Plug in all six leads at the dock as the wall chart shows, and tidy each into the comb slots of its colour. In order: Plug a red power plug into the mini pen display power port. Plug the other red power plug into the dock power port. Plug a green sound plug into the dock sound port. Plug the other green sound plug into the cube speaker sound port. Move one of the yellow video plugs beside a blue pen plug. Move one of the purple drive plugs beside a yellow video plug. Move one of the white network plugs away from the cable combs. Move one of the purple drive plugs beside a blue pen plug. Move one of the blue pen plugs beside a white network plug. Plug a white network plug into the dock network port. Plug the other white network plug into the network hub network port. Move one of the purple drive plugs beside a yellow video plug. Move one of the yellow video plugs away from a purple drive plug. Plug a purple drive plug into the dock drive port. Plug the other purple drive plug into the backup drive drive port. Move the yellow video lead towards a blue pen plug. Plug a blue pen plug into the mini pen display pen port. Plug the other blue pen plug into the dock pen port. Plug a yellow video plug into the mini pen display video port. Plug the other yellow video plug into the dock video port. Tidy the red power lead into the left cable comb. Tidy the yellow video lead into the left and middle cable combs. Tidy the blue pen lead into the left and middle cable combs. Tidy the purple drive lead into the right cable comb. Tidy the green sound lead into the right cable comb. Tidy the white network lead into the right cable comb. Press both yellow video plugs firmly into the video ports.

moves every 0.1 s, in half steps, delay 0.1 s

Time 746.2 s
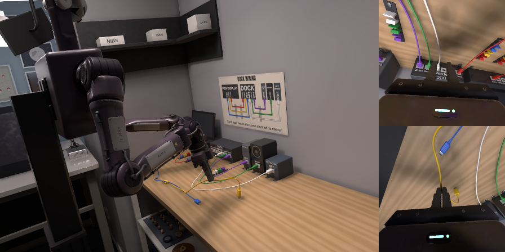C513 R502615482524597493528500596002e439569410 L505621593538586533435500576023e396557562

R466536472500504500500
R458530475
R457528477
R455528478
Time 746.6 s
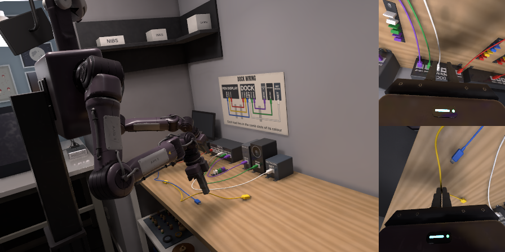C513 R495623475523597492531500595002e435566402 L505621593538586533435500576023e396557562

R455526478
R457526479
R466528484
R476532489
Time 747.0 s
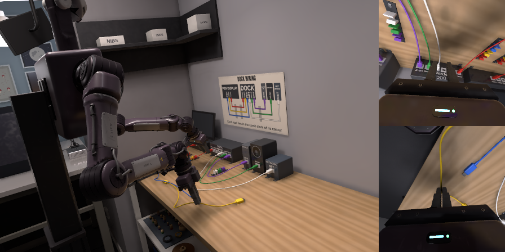C513 R486630471523597492531500595002e434562395 L505621593538586533435500576023e396557562

R485532494
R492532499
R498524500
R498514500
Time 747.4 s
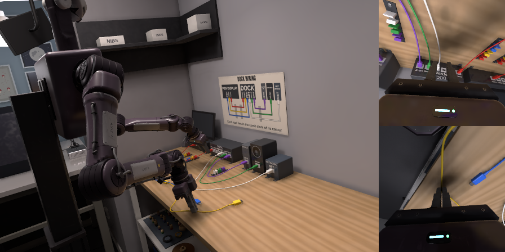C513 R483637469523597492531501595002e435561393 L505621593538586533435500576023e396557562

hold
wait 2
R498500500500500500517
hold
hold
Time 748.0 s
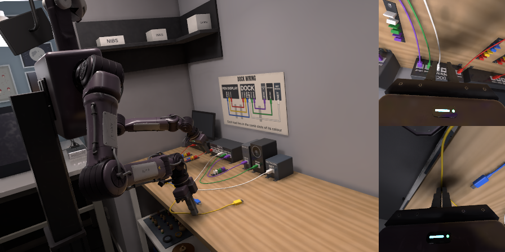C513 R483639469523597492531500595002e434561394 L505621593538586533435500576023e396557562

hold
R498498498
hold
R498494498 L498498498500500500513
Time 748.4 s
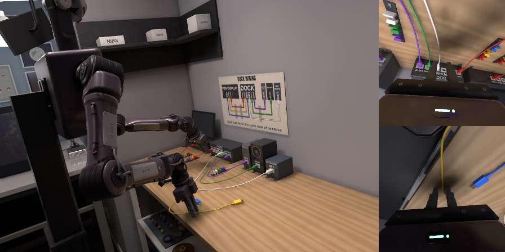C513 R483639469523597492531500595019e434561394 L505621593538586533435500576023e396557562

R498488500
R498476500
R498462498
R500452498500502500516 L494498501
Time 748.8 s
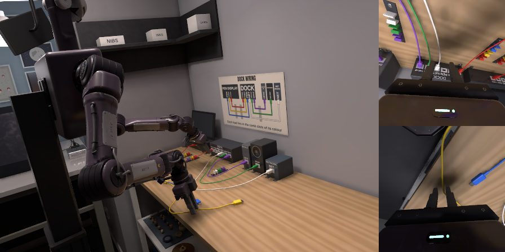C513 R483635469523597492531500595019e434561393 L505621593538586533435500576036e396557562

R502450498500504498500 L486498502500496500500
R503458496498506498500 L472498504500486500500
R507472493498512496500 L458498505500476498500
R513486490499516494500 L446500507500470498500
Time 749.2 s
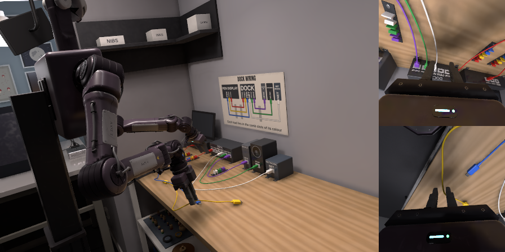C513 R484626468524597490535501594026e435559391 L501621593536586535430500571036e394558562

R517494490497516494500 L438502506502468500500
R517496488498518496500 L435502508502466500500
R515498488498520496500 L435502508500464500500
R515498488497518494500 L435500508500464500500
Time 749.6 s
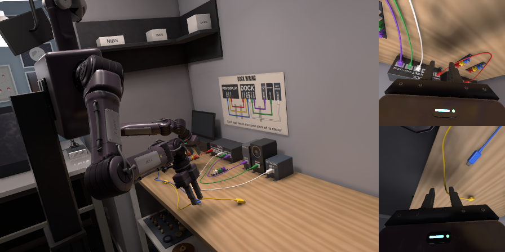C513 R487625466526596486548500588035e440559391 L488621595526586544414500551036e385562562

R517498488497518494500 L435500508502464500500
R517498488497518494500 L434500506502464500500
R517496488495518495500 L434502506500464500500
R517496488496518497500 L435502508500464502500
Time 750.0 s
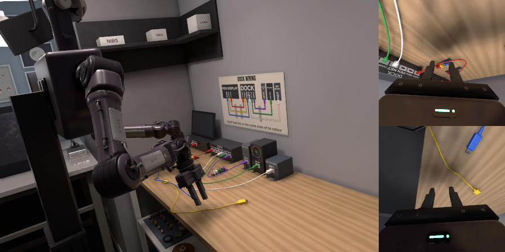C513 R491624463527594479560500580035e444559392 L473622597514586550403501525036e377563562

R517498488498518496500 L435500508500464502500
R517498488497518494500 L434500506500464500500
R517496488495518495500e513504510 L433500509502464500500
R515498488496520497500 L435500508502464500500
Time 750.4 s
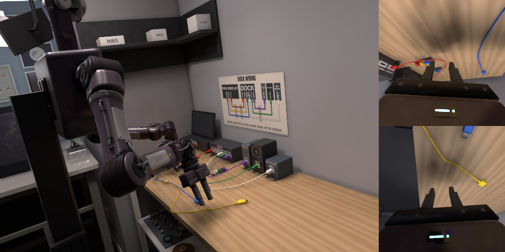C513 R496624461527592473570500571035e448559393 L459622598499586551400501497036e371564563

R515498488496518497500 L435502508500464502500
R517498488496518497500 L434502506500464502500
R517496488496518497500 L434500506500464500500
R515496488496518497500 L434500506500464500500
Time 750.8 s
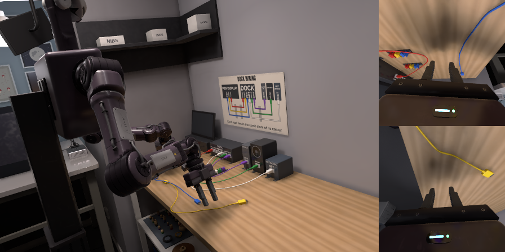C513 R500624458525591466580501560035e450560395 L445622600485586549405500470036e365563564

R516498486496518497500 L432502507500464502500
R517498488496518497500 L437500508502466502500
R515498488496518497500 L440500506502468500500
R511496491496514497500 L450500506500472500500
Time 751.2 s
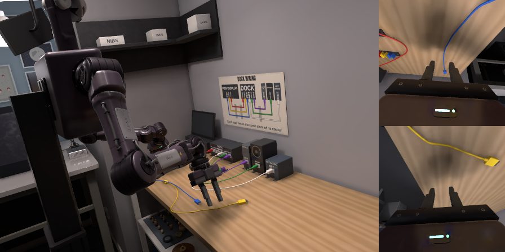C513 R503623456522589459588501548035e453561398 L431623602472585544416500446036e359563564

R507498493496510499500 L464500503500480502500
R505498495 L478500501500488502500
R501498496500502500500
hold
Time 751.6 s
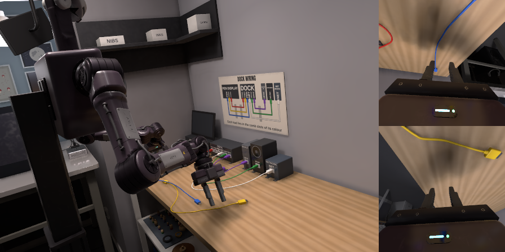C513 R505623454520588456590501543035e455561399 L424623603466585540424500435036e356563563

R498500498
hold
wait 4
B500503500
B502513501
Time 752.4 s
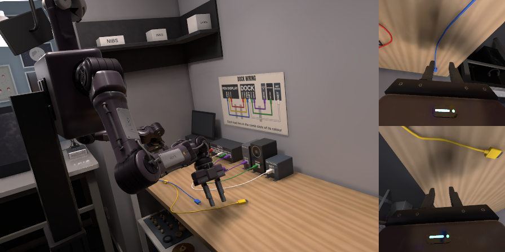C513 R505623454520588456591501542035e455561399 L424623603466585540424500435036e357563563

L498500502 B504527502
B505540503
B506549504
B507553504
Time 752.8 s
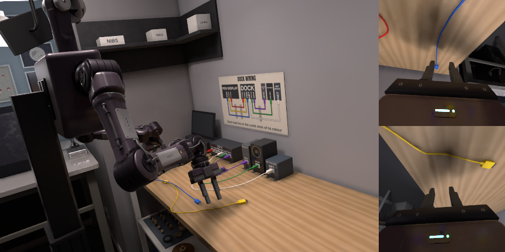C513 R501624463520588457590501543035e450561409 L419623612465585540424500435036e351563572

B507552504
B506547504
B504539503
B503527502
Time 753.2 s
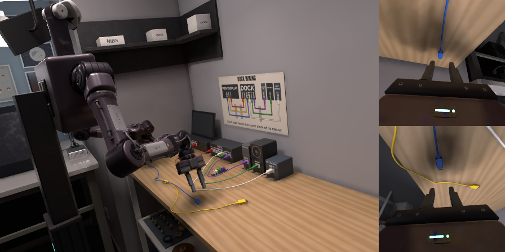C513 R488623487521587456590501544035e439561430 L405624634465585539425500434036e338563592

B502512501
hold
hold
hold
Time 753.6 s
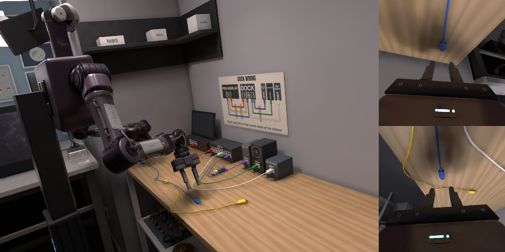C513 R485623493521588456590501544035e435561436 L400623640465585539425500433036e334563598

hold
hold
hold
hold
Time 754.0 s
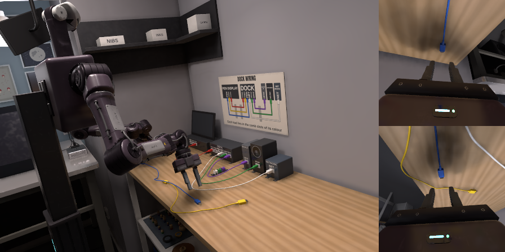C513 R485623492521588457590501544035e436561436 L401623639465585539425500433036e334563598

hold
hold
R500512498500498500500 L500510498
R498524498500496500500 L498524498
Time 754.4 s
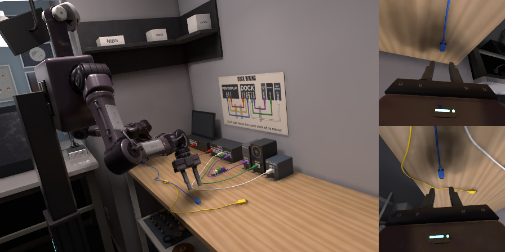C513 R485623492521588457590501544035e436561436 L401623639465585539425500433036e334563598

R498540500502496500500 L498540498500502500500
R498552500502494498500 L498552498
R498552500 L498552498
R500544498 L500542498
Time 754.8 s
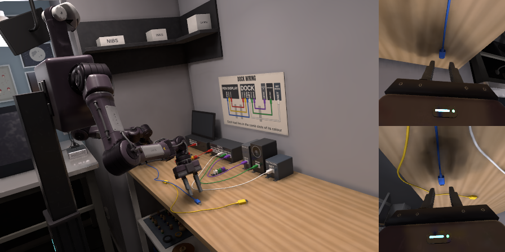C513 R485632492523588458588500547035e434562438 L401632639465585539425499434036e336564595

R500530498500498500500 L500528498500502498500
R498516500 L500516500
R498506500 L498506500
hold
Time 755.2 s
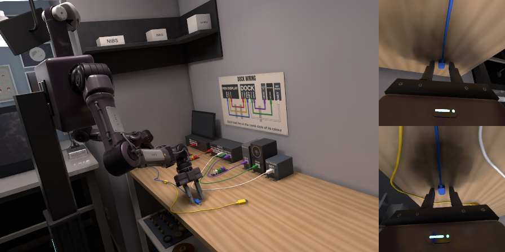C513 R485639492523588458587500549035e433564440 L401639639466585539424500435036e338566593

hold
R500498498502500500464 L498498498500500500464
hold
hold
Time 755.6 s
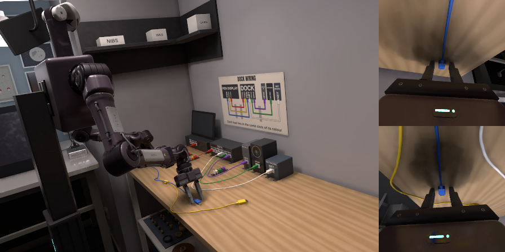C513 R485640492523588458587500549035e433564440 L401639639466585539424500435036e338566593

hold
hold
hold
hold
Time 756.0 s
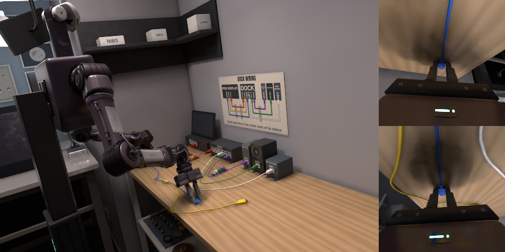C513 R485640492523588459587500549017e433564440 L401639639466585539424500435017e338566593

R498498500
hold
R498488500 L500490500
R499478504500498500500 L500478500500502500500
R500466516500492500500 L506466503500508500500
